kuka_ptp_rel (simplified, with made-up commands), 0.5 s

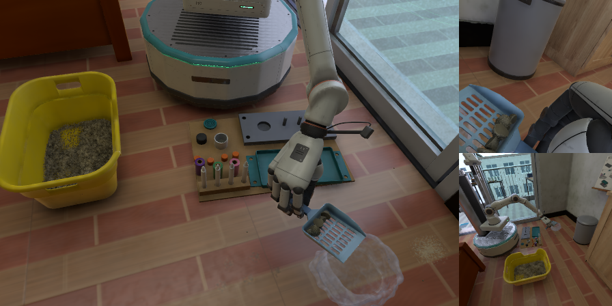R joints -29 70 68 119 -37 -41, 794 297 178, 18 17 -97, 81 -59 5, 16, tips 22 45 177, 31 84 180, 6 82 179, -16 62 159, -31 63 143. Torso joints 24. Base. Camera 1213 119 895, -62 -2 -78, -9 100 4

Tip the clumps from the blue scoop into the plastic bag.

PTP_REL {A1 -1.74, A2 5.34, A3 -9.64, A4 7.71, A5 -2.24, A6 -7.15}
GRIP(1.4)
